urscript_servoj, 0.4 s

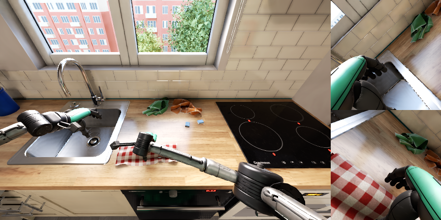R joints 42 8 -73 91 7 -82 69, 438 95 177, 1 1 -100, 100 7 1, 84, tips 15 -3 124, 21 96 125, 4 96 125, -13 96 122, -28 97 106. L joints 8 80 -22 114 51 -33 30, 490 333 290, 25 -5 -97, -95 21 -25, 84, tips 15 2 125, 21 -96 126, 4 -96 125, -13 -96 122, -27 -94 107. Torso joints 404. Base. Head 0 39. Camera 90 0 713, 77 0 -64, 0 -100 0
servoj([0.7415, 0.1451, -1.2709, 1.5923, 0.1281, -1.4327, 1.2094]) # right
rq_move(33) # right
set_thumb([0.015, -0.003, 0.124]) # right
set_index([0.021, 0.096, 0.125]) # right
set_middle([0.004, 0.096, 0.125]) # right
set_ring([-0.013, 0.096, 0.122]) # right
set_little([-0.028, 0.097, 0.106]) # right
servoj([0.1362, 1.3936, -0.3828, 1.9979, 0.8914, -0.5753, 0.5228]) # left
rq_move(33) # left
set_thumb([0.015, 0.002, 0.125]) # left
set_index([0.021, -0.096, 0.126]) # left
set_middle([0.004, -0.096, 0.125]) # left
set_ring([-0.013, -0.096, 0.122]) # left
set_little([-0.027, -0.094, 0.107]) # left
set_torso([0.404])
set_base([0.000, 0.000, 0.0000])
set_head([0.0006, 0.6797])

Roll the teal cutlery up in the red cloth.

servoj([0.7334, 0.1427, -1.2765, 1.5761, 0.1180, -1.4151, 1.2153]) # right
rq_move(36) # right
set_thumb([0.015, -0.001, 0.124]) # right
set_index([0.021, 0.094, 0.125]) # right
set_middle([0.004, 0.095, 0.125]) # right
set_little([-0.028, 0.096, 0.107]) # right
rq_move(34) # left
set_ring([-0.014, -0.096, 0.122]) # left
set_little([-0.028, -0.097, 0.106]) # left
set_head([0.0031, 0.6812])
